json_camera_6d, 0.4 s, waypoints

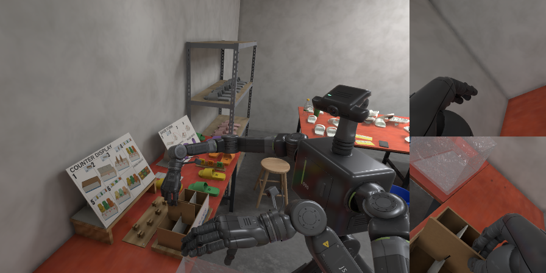R -131 292 1032, 1 93 38, -21 37 -90, 0, tips 16 41 124, 21 55 124, 4 54 122, -10 40 66, -21 39 60. L 7 256 519, -58 77 27, 81 51 30, 96, tips 15 12 123, 21 -106 124, 4 -106 125, -13 -107 122, -28 -104 102. Base. Camera 867, 2 -92 -40
{"right": {"position": [-0.131, 0.292, 1.032], "rotation": [0.978, 0.073, -0.194, -0.207, 0.373, -0.905], "gripper": 0.000, "thumb": [0.016, 0.041, 0.124], "index": [0.021, 0.055, 0.124], "middle": [0.004, 0.054, 0.122], "ring": [-0.010, 0.040, 0.066], "little": [-0.021, 0.039, 0.060]}, "left": {"position": [0.007, 0.256, 0.519], "rotation": [-0.092, -0.395, 0.914, 0.807, 0.508, 0.301], "gripper": 0.096, "thumb": [0.015, 0.012, 0.123], "index": [0.021, -0.106, 0.124], "middle": [0.004, -0.106, 0.125], "ring": [-0.013, -0.107, 0.122], "little": [-0.028, -0.104, 0.102]}, "base": [0.000, 0.000, 0.000]}

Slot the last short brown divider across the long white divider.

{"right": {"position": [-0.131, 0.302, 1.036], "rotation": [0.978, 0.074, -0.193, -0.207, 0.373, -0.905], "gripper": 0.000, "thumb": [0.017, 0.056, 0.118], "index": [0.020, 0.048, 0.122], "middle": [0.004, 0.048, 0.120], "ring": [-0.010, 0.041, 0.066], "little": [-0.021, 0.039, 0.060]}, "left": {"position": [0.007, 0.256, 0.519], "rotation": [-0.092, -0.395, 0.914, 0.808, 0.507, 0.300], "gripper": 0.096, "thumb": [0.015, 0.012, 0.123], "index": [0.021, -0.106, 0.124], "middle": [0.004, -0.106, 0.125], "ring": [-0.013, -0.107, 0.122], "little": [-0.028, -0.104, 0.102]}, "base": [0.000, 0.000, 0.000]}
